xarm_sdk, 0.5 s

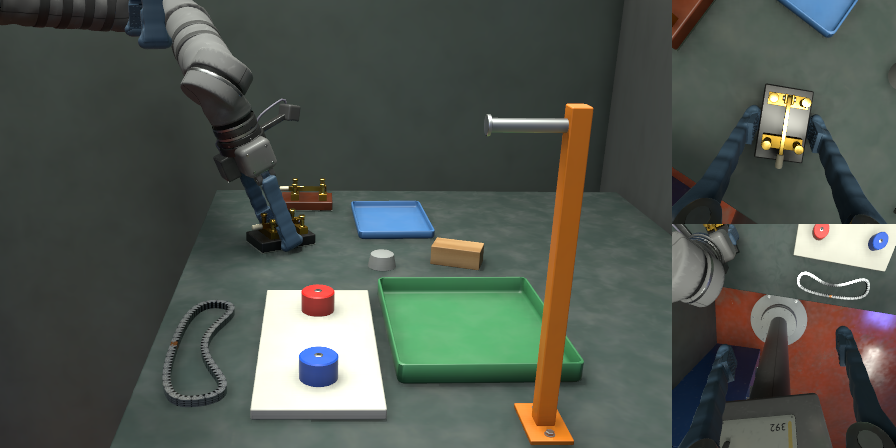R 327 -94 332, 0 0 -100, 3 -100 0, 124. L 518 52 21, 36 8 -93, 20 -98 0, 59. Camera 247 -1039 419, 30 90 -33, 95 -31 1
right.set_servo_cartesian([327.2, -94.0, 332.1, -179.9, 0.0, 1.9])
right.set_gripper_position(850)
left.set_servo_cartesian([517.7, 52.1, 20.5, -179.9, -21.7, 11.4])
left.set_gripper_position(405)

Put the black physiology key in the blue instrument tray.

right.set_servo_cartesian([327.0, -93.9, 332.2, -179.9, 0.0, 1.9])
left.set_servo_cartesian([586.9, 66.9, 56.2, -180.1, -21.9, 0.8])
left.set_gripper_position(327)
